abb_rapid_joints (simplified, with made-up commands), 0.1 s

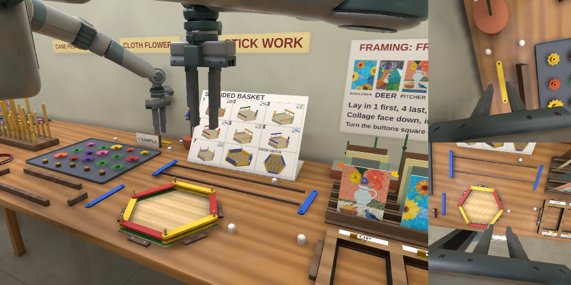R joints 79 48 -80 140 86 -96 69, 405 -197 282, 0 0 -100, 39 -92 0, 36. L joints 80 49 -115 64 99 -58 -52, 657 501 54, 0 0 -100, -92 -39 0, 36. Torso joints 805. Base. Camera 50 -682 440, 59 74 -32, 78 -62 -1
T_ROB_R: MoveAbsJ [79.0,47.6,-80.4,140.3,86.0,-96.4,68.9], v10, fine, tool0;
T_ROB_R: g_MoveTo 35.9;
T_ROB_L: MoveAbsJ [79.6,48.7,-115.0,64.1,98.7,-57.6,-52.4], v10, fine, tool0;
T_ROB_L: g_MoveTo 35.8;
Set_torso [804.7];
Set_base [0.0,0.0,0.0];

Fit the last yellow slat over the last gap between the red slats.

T_ROB_L: MoveAbsJ [78.9,48.3,-114.9,63.5,98.5,-56.9,-52.5], v50, fine, tool0;
